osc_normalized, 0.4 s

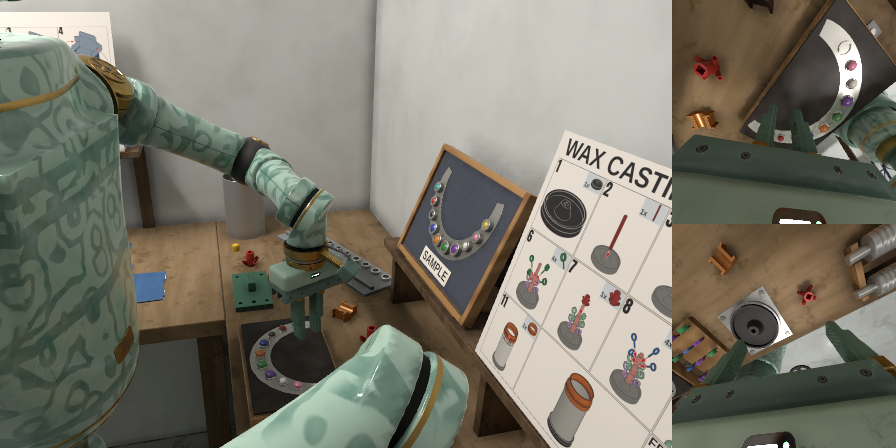R 456 -341 962, 0 0 -100, -7 -100 0, 110. L 384 152 893, 0 -1 -100, -79 -61 0, 21. Base. Camera 417 -593 1394, 2 92 -39, 100 -1 1

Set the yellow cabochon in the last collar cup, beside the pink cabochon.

[0.000, 0.000, 0.000, 0.000, 0.000, 0.000, -1.00, 0.015, 0.591, 0.003, -0.002, 0.002, -0.161, 0.62, 0.000, 0.000, 0.000]
